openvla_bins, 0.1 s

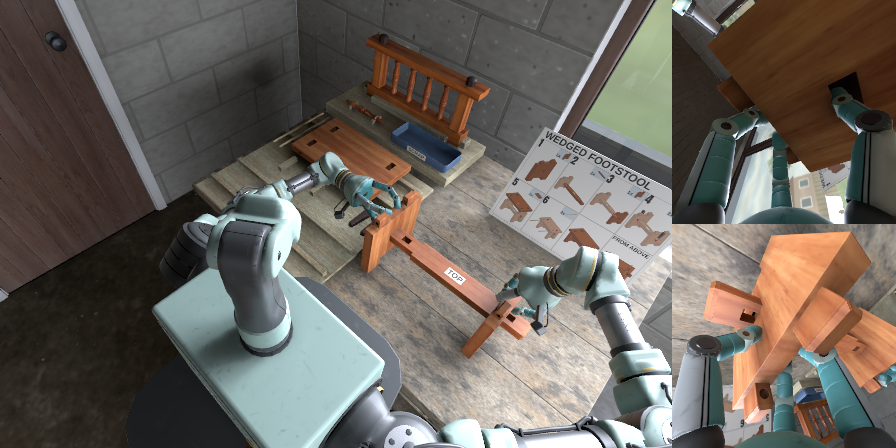R 390 170 938, -29 36 89, -63 -77 10, 17, tips 0 -35 146, 4 5 147, -6 5 146. L 144 -31 1084, 70 56 -45, -1 63 78, 58, tips 0 64 150, 16 -17 148, -17 -17 148. Base. Camera 1790, 2 -63 -78

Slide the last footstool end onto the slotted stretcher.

128 128 128 128 128 128 48 128 128 128 128 128 128 128 128 128 128 128 128 128 128 128 108 128 141 124 127 130 127 129 130 127 128 128 128
